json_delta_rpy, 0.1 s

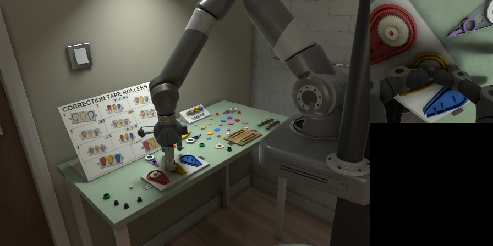R 487 173 26, 6 -6 -100, 67 -73 8, 6, tips 0 -17 158, 30 103 172, 0 12 160, -30 103 172. Base. Camera -177 801 569, 63 -67 -39, -75 -66 -7

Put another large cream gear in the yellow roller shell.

{"arm": {"grip": 0.00, "thumb": {"thumb_x": 0.0, "thumb_y": -1.2, "thumb_z": 0.7}, "middle": {"middle_x": 0.0, "middle_y": 2.5, "middle_z": 1.9}}}
